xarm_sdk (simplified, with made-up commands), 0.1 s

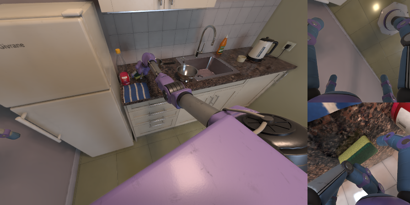R 931 -355 39, 61 11 -78, 77 15 62, 0, tips 0 35 115, 67 0 179, 0 -7 139, -67 0 179. L 444 405 289, 0 0 -100, 0 -100 0, 195, tips 0 110 179, 110 0 179, 0 -110 179, -110 0 179. Camera 88 -39 617, 57 -33 -75, -50 -87 0
right.set_servo_cartesian([931.3, -355.3, 39.3, 141.7, 0.1, 100.8])
right.set_gripper_position(0)
right.move_thumb(0.0, 35.2, 115.1)
right.move_index(67.4, 0.0, 179.0)
right.move_middle(0.0, -6.6, 139.3)
right.move_ring(-67.4, 0.0, 179.0)
left.set_servo_cartesian([444.0, 405.5, 289.2, -180.0, 0.0, 0.0])
left.set_gripper_position(850)
left.move_thumb(0.0, 109.8, 178.8)
left.move_index(109.9, 0.0, 178.8)
left.move_middle(0.0, -109.9, 178.8)
left.move_ring(-109.9, 0.0, 178.8)

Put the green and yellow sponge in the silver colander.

right.set_servo_cartesian([935.5, -354.2, 26.6, 141.7, 0.1, 100.8])
right.move_thumb(0.0, 33.8, 121.3)
right.move_index(67.3, 0.0, 178.7)
right.move_middle(0.0, -12.8, 130.7)
right.move_ring(-67.3, 0.0, 178.7)
left.set_servo_cartesian([444.2, 405.6, 289.1, -180.0, 0.0, 0.0])
